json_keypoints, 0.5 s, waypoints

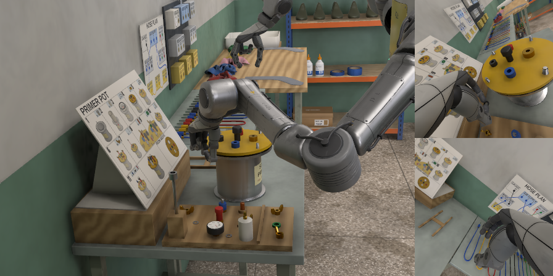R 562 -371 302, 0 0 -100, 100 1 0, 44, tips 14 20 134, 26 81 135, 7 81 136, -11 44 71. L 622 165 153, 0 1 -100, -58 81 0, 0, tips 18 -39 123, 19 -63 124, 7 -47 72, -11 -45 64. Base. Camera 365 1463 687, 18 -92 -34, -98 -17 -6
{"right": {"points": [561.8, -371.4, 422.4, 530.1, -371.8, 302.2, 594.5, -370.9, 302.5], "thumb": [13.6, 20.4, 134.1], "index": [25.7, 81.1, 135.2], "middle": [6.6, 81.1, 135.6], "ring": [-10.8, 43.8, 70.9]}, "left": {"points": [622.0, 164.6, 273.2, 616.6, 173.5, 153.3, 628.2, 157.2, 153.2], "thumb": [17.8, -39.3, 122.7], "index": [19.0, -62.7, 124.1], "middle": [6.8, -47.5, 71.9], "ring": [-10.7, -45.0, 64.2]}, "base": [0.0, 0.0, 0.000]}

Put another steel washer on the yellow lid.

{"right": {"points": [562.0, -371.6, 422.1, 530.3, -372.2, 302.0, 594.8, -371.2, 302.3], "thumb": [13.8, 20.6, 134.1], "index": [25.6, 81.4, 135.1], "middle": [6.6, 81.2, 135.6], "ring": [-10.8, 43.7, 70.6]}, "left": {"points": [584.1, 126.1, 321.6, 577.9, 133.9, 201.6, 589.4, 117.2, 201.6], "thumb": [18.8, -44.2, 120.9], "index": [20.0, -56.8, 121.1], "middle": [6.8, -48.2, 70.2], "ring": [-10.7, -46.0, 62.5]}, "base": [0.3, 0.4, 0.000]}
